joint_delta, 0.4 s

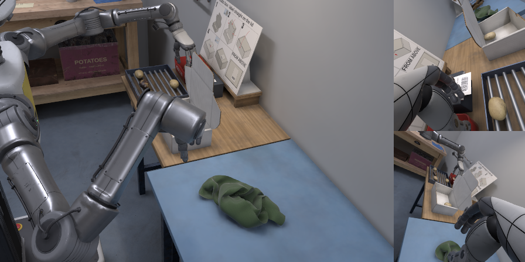R joints 22 80 18 111 117 -88 -21, 503 -429 273, 7 12 -99, 51 85 14, 43, tips 14 21 134, 25 81 136, 6 81 135, -11 81 131. L joints 71 56 -51 68 105 -73 -42, 771 311 121, 1 1 -100, -42 91 0, 44, tips 14 -21 134, 25 -80 135, 6 -80 135, -12 -81 131. Torso joints 608. Base. Camera 211 -1155 924, 32 73 -60, 93 -37 4

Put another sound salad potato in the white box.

R508504498497505497503501t500500500i500500500m500500500r500500500 L535444509396597282166500t500501500m500499500 T494 B500500500
